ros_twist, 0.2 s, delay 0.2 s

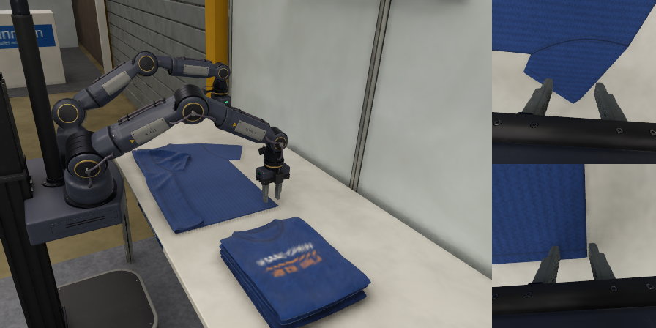R 631 -334 32, 0 0 -100, 100 0 0, 40. L 664 162 147, -1 0 -100, 0 100 0, 58. Base. Camera -25 -1305 733, 44 78 -44, 88 -48 3

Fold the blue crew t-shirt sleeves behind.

right_twist: {linear: {x: 0.000, y: 0.000, z: 0.000}, angular: {x: 0.00, y: 0.00, z: 0.00}}
right_gripper: {position: 0.040}
left_twist: {linear: {x: 0.113, y: -0.002, z: -0.112}, angular: {x: -0.01, y: -0.46, z: 0.00}}
left_gripper: {position: 0.058}
cmd_vel: {linear: {x: 0.000, y: 0.000}, angular: {z: 0.00}}
